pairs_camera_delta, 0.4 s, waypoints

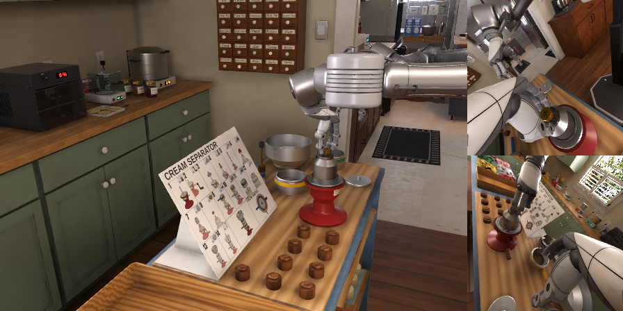R 395 -126 1462, 2 93 36, -97 11 -23, 83, tips 10 1 134, 26 100 135, 7 101 136, -11 43 71. L 274 -20 1263, 1 94 34, -66 26 -70, 31, tips 15 -28 134, 26 -74 135, 7 -75 135, -11 -43 71. Base. Camera 679, -2 -93 -35

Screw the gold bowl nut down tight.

R: position x=+0 y=+0 z=+2 rotation rx=+0.2 ry=-0.1 rz=-0.2 grip=+1 thumb thumb_x=+0 thumb_y=-1 thumb_z=+0 index index_x=+0 index_y=+0 index_z=+0 middle middle_x=+0 middle_y=+0 middle_z=+0 ring ring_x=+0 ring_y=+0 ring_z=-1 | L: position x=+2 y=+0 z=+1 rotation rx=+0.0 ry=-35.7 rz=-12.9 grip=-1 thumb thumb_x=+0 thumb_y=+0 thumb_z=+0 index index_x=+0 index_y=+1 index_z=+0 middle middle_x=+0 middle_y=+1 middle_z=+0 ring ring_x=+0 ring_y=+0 ring_z=+0 | base forward=+0 left=+0 turn_left=+0.0
